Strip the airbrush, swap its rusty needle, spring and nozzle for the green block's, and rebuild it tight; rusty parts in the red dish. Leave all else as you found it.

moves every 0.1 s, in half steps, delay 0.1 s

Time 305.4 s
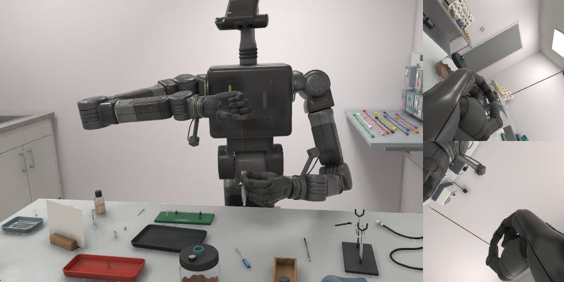C514 R516545482531498405595500531000t517539606i519550608m506544569r491541562l479540555e406549546 L513584482405477522522502598000t518465606i519446608m507455563r490457556l478458551e600617562

hold
hold
R487498495503506497500
R468498488509512491500
R438500479517522484500
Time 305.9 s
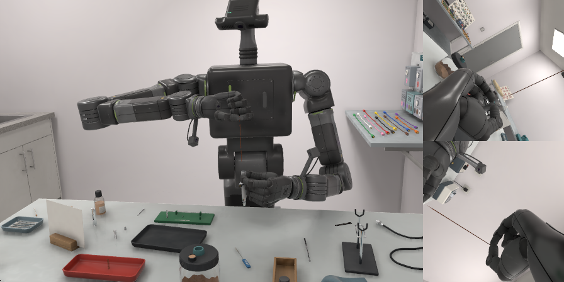C514 R514545481528499404596498528000t517539606i519550608m506544569r491541562l479540555e405549547 L514584482405477522522502598000t518465606i519446608m507455563r490457556l478458551e600617562

R414500470523530479500
R397504465528536474500
R391508461532540473500
R392514458533542470500
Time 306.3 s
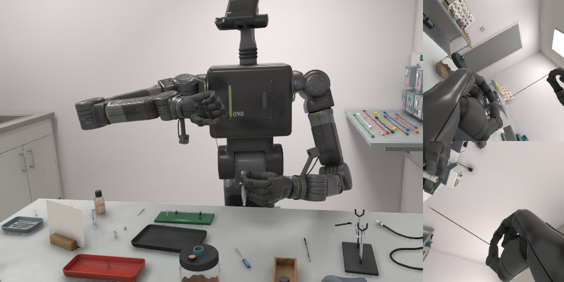C514 R495547475508513401598480505000t517539606i519550608m506544569r491541562l479540555e400551556 L513584482405477522522502598000t518465606i519446608m507455563r490457556l478458551e600617562

R395518457533542470500
R401522459531540471500
R401526461532540473500e492486521
R405532463533540472500e495486513
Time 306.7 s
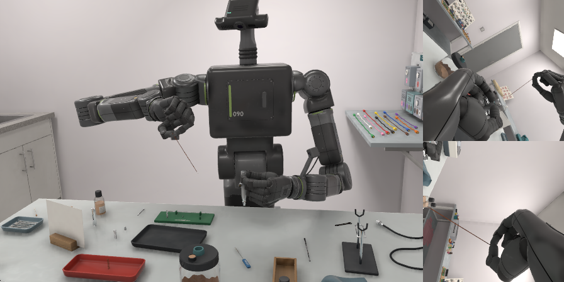C514 R472552466485537408588462471000t517539606i519550608m506544569r491541562l479540555e397550565 L513584482405477522522502598000t518465606i519446608m507455563r490457556l478458551e600617562

R407536463533542470500e498494505
R411542463531542471500e501500497
R414546464532542473500
R418552464533540472500
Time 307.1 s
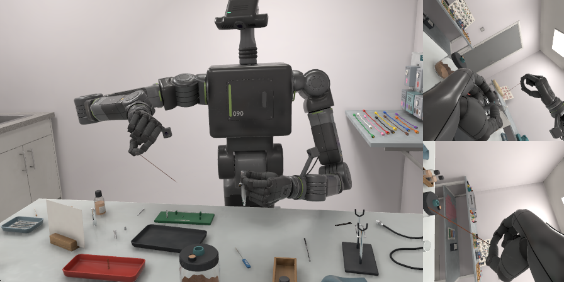C514 R451562459471562427565457438000t517539606i519550608m506544569r491541562l479540555e396548566 L513584483405477522522502598000t518465606i519446608m507455563r490457556l478458551e600616563

R424556466533540472500
R427562469532542473500
R430566470531542471500
R435572472531540471500
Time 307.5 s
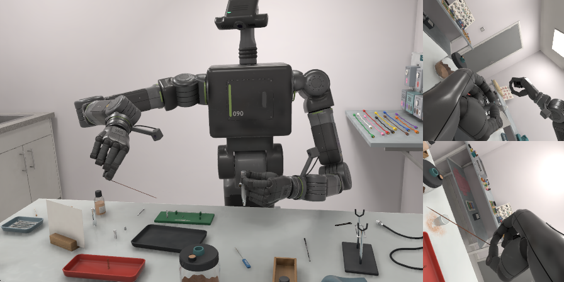C514 R435576453468583454534464413000t517539606i519550608m506544569r491541562l479540555e398550562 L513584482405477522522502598000t518465606i519446608m507455563r490457556l478458551e600616563

R440576474533540472500
R447582475533540472500
R453586477532540473500
R464586483526536475500e527518457
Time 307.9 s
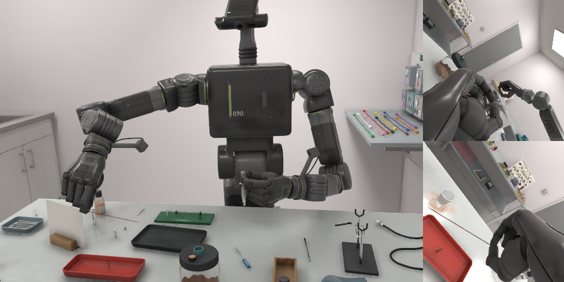C514 R422593448478596483501483401000t517539606i519550608m506544569r491541562l479540555e402554554 L513584482405477522522502598000t518465606i519446608m507455563r490457556l478458551e600616563

R474582490523532479500
R485566496516522486500
R495554498510512493500
R500532500
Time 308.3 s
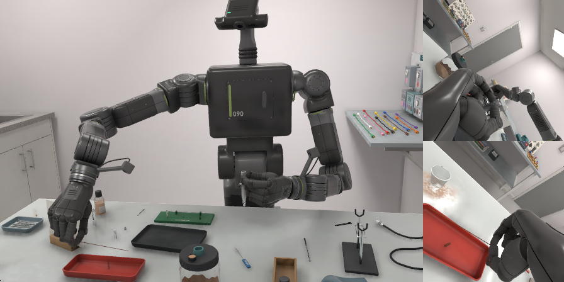C514 R418610446490600502480500402000t517539606i519550608m506544569r491541562l479540555e407558547 L513584482405477522522502598000t518465606i519446608m507455563r490457556l478458551e600616562

R503518501
R501506502498500501500
hold
hold
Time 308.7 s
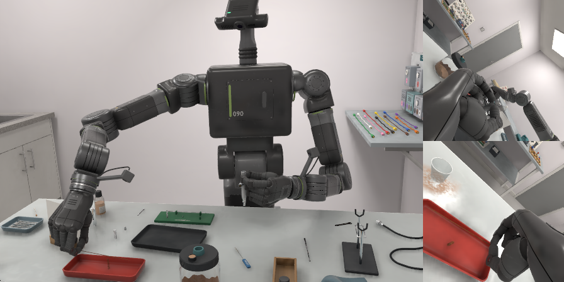C514 R417614446491600502479500402000t517539606i519550608m506544569r491541562l479540555e409560546 L513584482405477522522502598000t518465606i519446608m507455563r490457556l478458551e600616563

hold
hold
hold
R503494503
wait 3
R502502504
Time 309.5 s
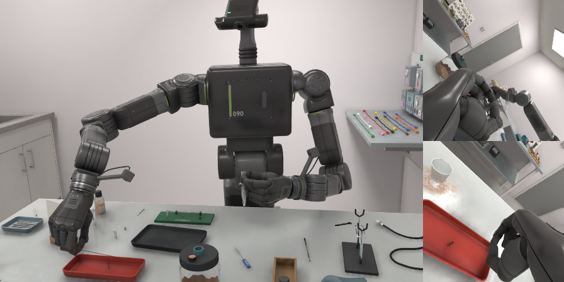C514 R418613446491600502479500402000t517539606i519550608m506544569r491541562l479540555e409560546 L513584482405477522522502598000t518465606i519446608m507455563r490457556l478458551e600616562

R502508504
R502518505
R504526505
R504530505
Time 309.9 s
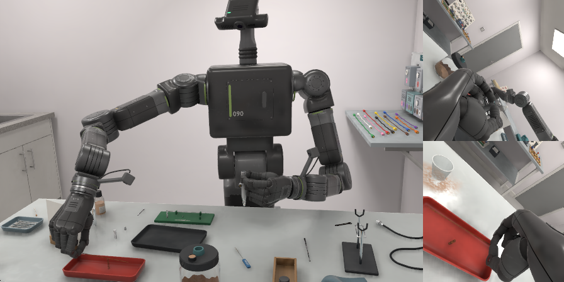C514 R418616447490600502479500402000t517539606i519550608m506544569r491541562l479540555e409561546 L513584482405477522522502598000t518465606i519446608m507455563r490457556l478458551e600616562

R503528503
R503522503
R502516504
R501508502
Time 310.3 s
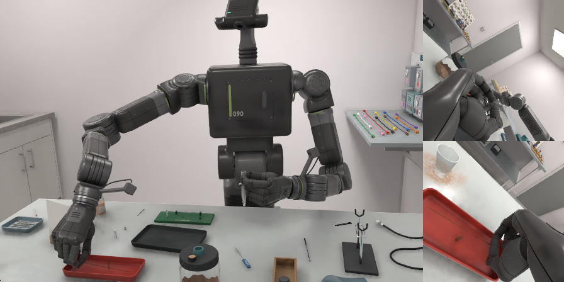C514 R418622447491600502479500402000t517539606i519550608m506544569r491541562l479540555e409563546 L513584482405477522522502598000t518465606i519446608m507455563r490457556l478458551e600616562

hold
R503500501
hold
hold
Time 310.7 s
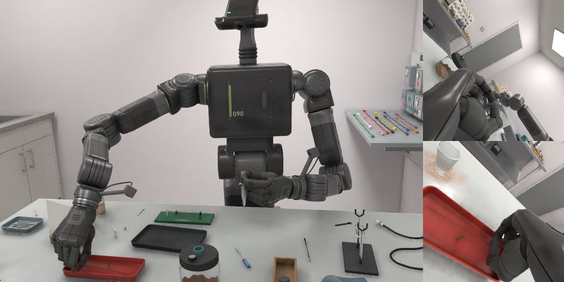C514 R418624447491600502479500402000t517539606i519550608m506544569r491541562l479540555e410564546 L513584482405477522522502598000t518465606i519446608m507455563r490457556l478458551e600616562

hold
Rt500502499i500501499m500500502r500500502l500500502
Rt500499500i500502500l500499502
Rt500494500i499508500m500500502r500499503l500499503
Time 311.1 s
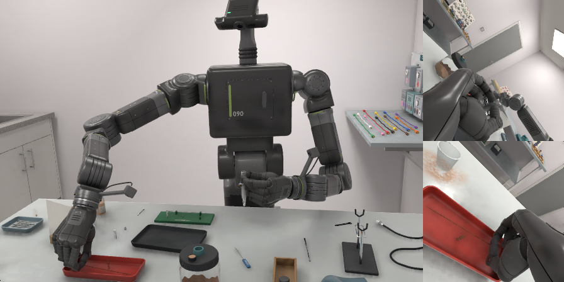C514 R418624447491600502479500402000t517540606i519551608m506544570r491541562l479540556e410564546 L513584482405477522522502598000t518465606i519446608m507455563r490457556l478458551e600616562

Rt500488501i498513500m500500502r499500502l500500502
Rt500491501i498510500m500500502r499500502l500500502
Rt500496500m500500502
Rt500501500i500501500m500500502r500500501
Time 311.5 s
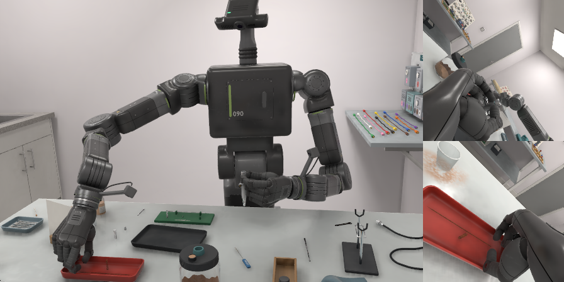C514 R418624447491600502479500402008t517530606i518563608m506543573r490540565l478539559e410564546 L513584482405477522522502598000t518465606i519446608m507455563r490457556l478458551e600616562

Rt500501500
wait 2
R501494502
R501486502
R506468504499498498500 L503498501495500498500
R515446509499494498500 L503498501483500492500
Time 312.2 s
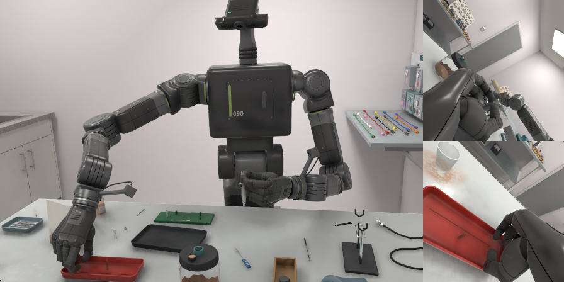C514 R418623447491600502479500402007t517531606i518563608m506543574r490540566l478539559e410564546 L513584482405477522522502598000t518465606i519446608m507455563r490457556l478458551e600616562

R526422515500486500500e481468515 L503496501467500484500
R541402523499478498500e477460517 L503498501448500473500
R551388532499472498500e475456522 L504498500434500464500
R558388538499466498500 L504498500423498460500
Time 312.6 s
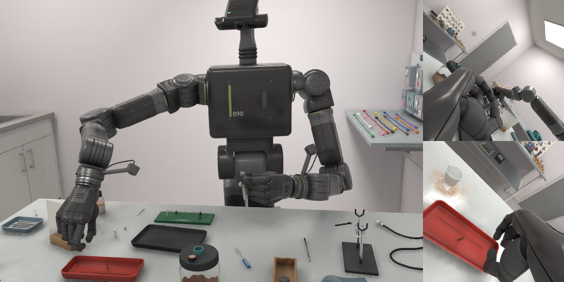C514 R423608449491600500489499401007t517531606i518563608m506543574r490540566l478539559e406558549 L513585482403493525523521595000t518465606i519446608m507455563r490457556l478458551e600616560

R563392538498464496500 L503498503418500458500
R565398539498464496500 L502498504418500458500
R565406539498462496500 L502496504418500458500e526478469
R565414537500462496500 L500498504418500458500
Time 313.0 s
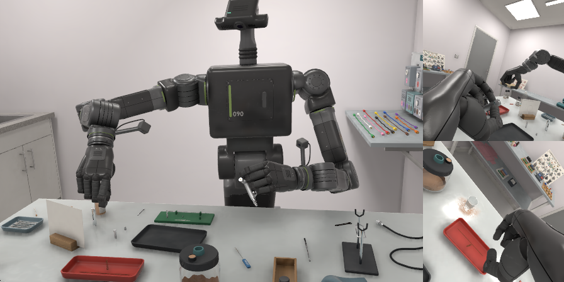C514 R435587457493600497513498401007t517531606i518563608m506543574r490540566l478539559e402551553 L514586482408535516535561571000t518465606i519446608m507455563r490457556l478458551e603612553

R565422537500462496500 L500498504418500458500
R565430539501464497500 L501500506418500458500
R564438540501464497500 L501500506418500458500
R565446537500464496500 L501500506418500458500
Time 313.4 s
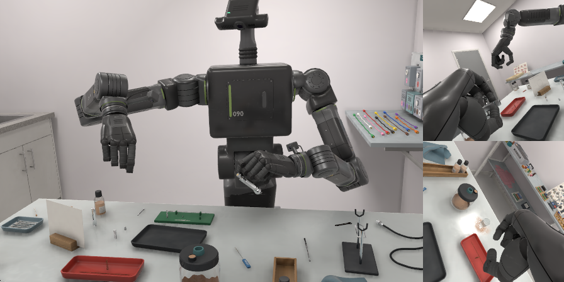C514 R448571464496600495539497408007t517531606i518563608m506543574r490540566l478539559e402547552 L514588481423563486557577529000t518465606i519446608m507455563r490457556l478458551e608608548

R565454537500462496500 L499502507418500458500
R563464538500464496500 L500502509418500458500
R565468537500464496500 L500504509418500458500
R565474537501464497500 L501504506418500458500
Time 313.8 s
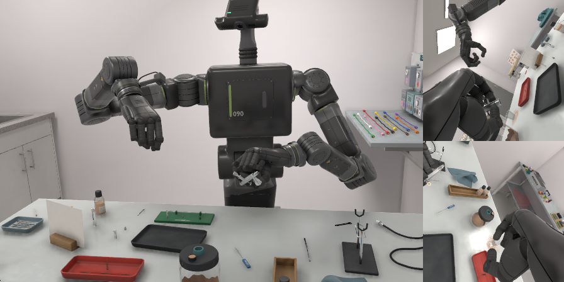C514 R461561472500600495562496421007t517531606i518563608m506543574r490540566l478539559e403545550 L514589481444564447579559487000t518465606i519446608m507455563r490457556l478458551e613605546

R562480536501464497500 L501506506420500459500
R558488533503468497500e512496482 L502504505426498463500
R550492528503472497500 L502504504440498468500
R536494521501480497500 L502502504457500477500
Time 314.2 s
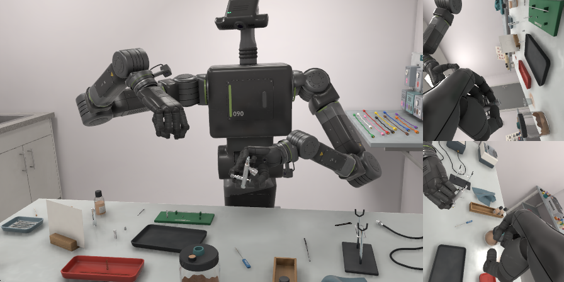C514 R473557479504600496579495439007t517531606i518563608m506543574r490540566l478539559e406545545 L515589480460538417591518464000t518465606i519446608m507455563r490457556l478458551e616604547

R518496512499490498500 L502502504477500488500
R509498505 L501500502491500495500
R503498503 L501498502
hold
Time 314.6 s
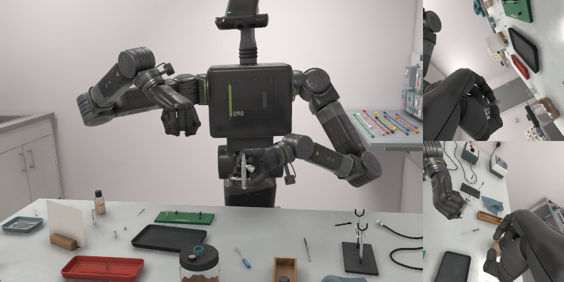C514 R478557481505600497584494447007t517531606i518563608m506543574r490540566l478539559e407545544 L515589480463524410593500462000t518465606i519446608m507455563r490457556l478458551e616605548

hold
hold
R519498503
R540500502
R575504502
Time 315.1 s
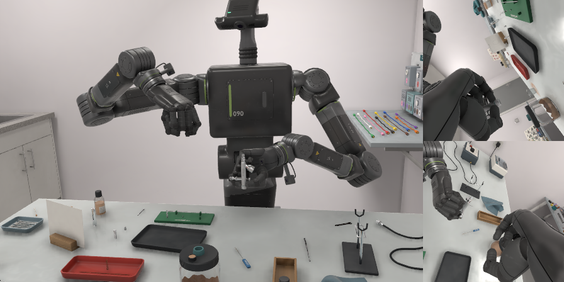C514 R479557482505600497584494447007t517531606i518563608m506543574r490540566l478539559e407545543 L514589480463524410593500462000t518465606i519446608m507455563r490457556l478458551e616605548

R603510500
R623520500
R624528499e567504435
R608532502500500500500e562506446
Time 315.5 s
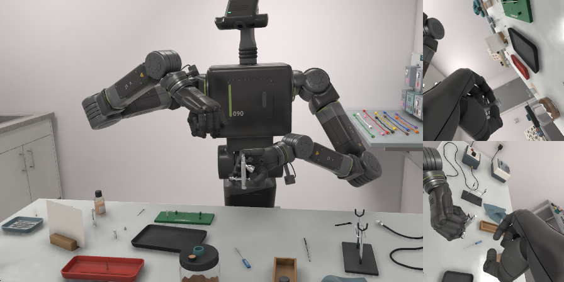C514 R498560481505600497584494447007t517531606i518563608m506543574r490540566l478539559e416546533 L515589480463524410593500462000t518465606i519446608m507455563r490457556l478458551e616605548

R580532502e545508464
R545524502
R519516503
R503508503
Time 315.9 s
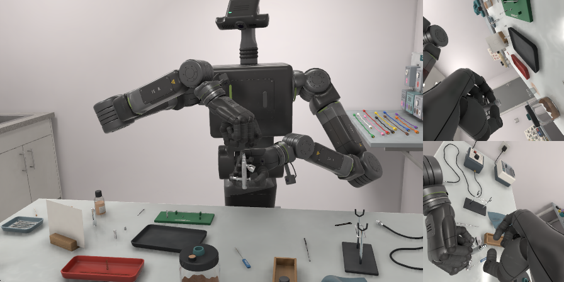C514 R516566481505600497584495447007t517531606i518563608m506543574r490540566l478539559e426547525 L515589480463524410593500462000t518465606i519446608m507455563r490457556l478458551e616605548

hold
hold
hold
hold
hold
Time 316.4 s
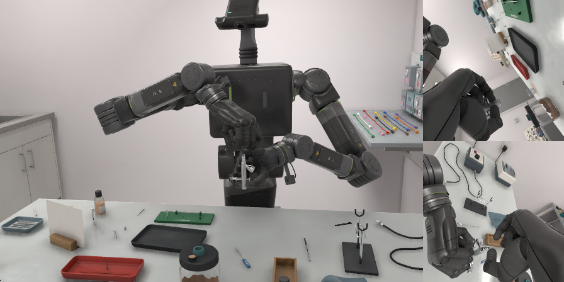C514 R516567481505600497584494447007t517531606i518563608m506543574r490540566l478539559e426548524 L515589480463524410593500462000t518465606i519446608m507455563r490457556l478458551e616605548

Lt503480489i505520482
R500498504
hold
R499498503
hold
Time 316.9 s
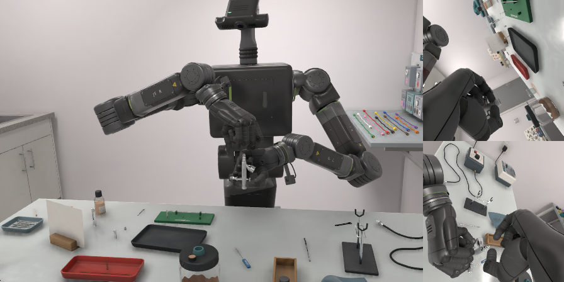C514 R516567481505600497584494447007t517531606i518563608m506543574r490540566l478539559e426548525 L515589480463524410593500462000t518465606i519446608m507455563r490457556l478458551e616605548

hold
R502498504500510500500
R502500504500526500500
R500502504498550501500
R501502506498570501500
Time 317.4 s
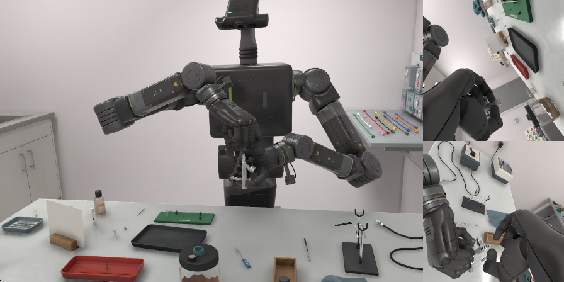C514 R516568481505600497580494440007t517531606i518563608m506543574r490540566l478539559e426548525 L515589480463524410593500462000t518465606i519446608m507455563r490457556l478458551e616605548

R503502507497586503500
R504504505496594502500
R504508505498596501500
R504510505498596501500e573470459
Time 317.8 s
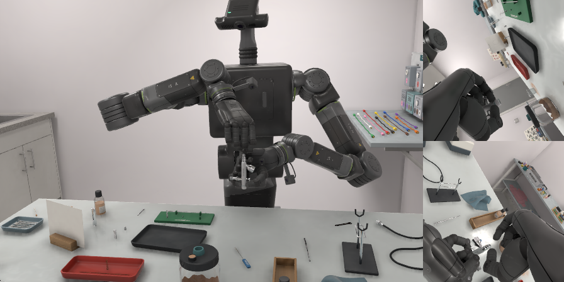C514 R516569482501600494535494406007t517531606i518563608m506543574r490540566l478539559e432545521 L515589480463524410593500462000t518465606i519446608m507455563r490457556l478458551e616605548

R502512504498590501500e572440466
R502512504498582501500e567422474 Le502498499
R499508503498560501500e551430486
R499506503498540501500e536454493
